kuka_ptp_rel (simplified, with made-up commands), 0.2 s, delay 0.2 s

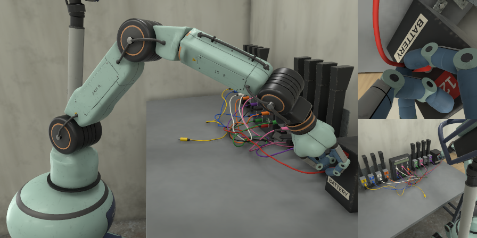R joints 34 29 75 39 41 -59, 614 -311 90, 58 1 -81, 81 5 58, 22, tips 0 29 102, 9 -11 130, -7 -13 129. Torso joints 140. Base. Camera 201 -850 447, 9 94 -33, 99 -12 -6

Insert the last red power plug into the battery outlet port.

PTP_REL {A1 0.65, A2 -1.58, A3 3.02, A4 1.61, A5 -0.76, A6 -2.26}
GRIP(13.7)
SET_base({forward 0.2, left -0.3, turn_left 0.02})
